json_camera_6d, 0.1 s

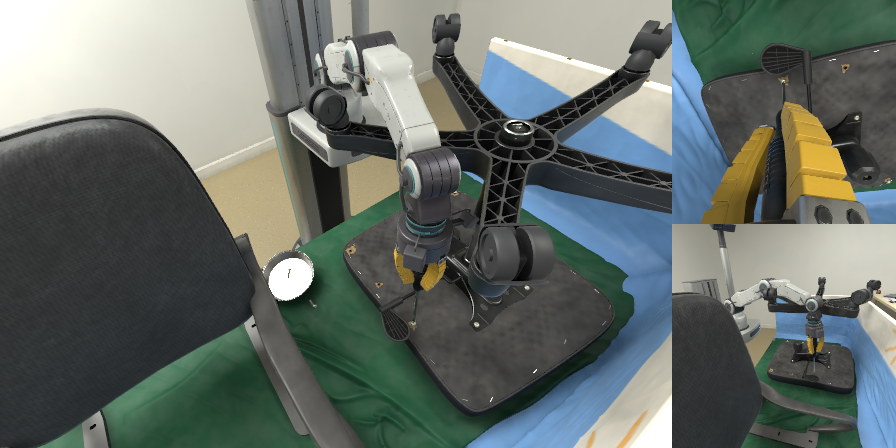R 159 105 633, 10 72 69, -55 -53 64, 16. Camera 1549, -9 -67 -74
{"arm": {"position": [0.159, 0.105, 0.633], "rotation": [-0.826, 0.447, -0.343, -0.554, -0.534, 0.639], "gripper": 0.016}}

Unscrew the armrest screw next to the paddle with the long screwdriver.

{"arm": {"position": [0.159, 0.105, 0.632], "rotation": [-0.987, 0.158, -0.012, -0.117, -0.678, 0.726], "gripper": 0.004}}
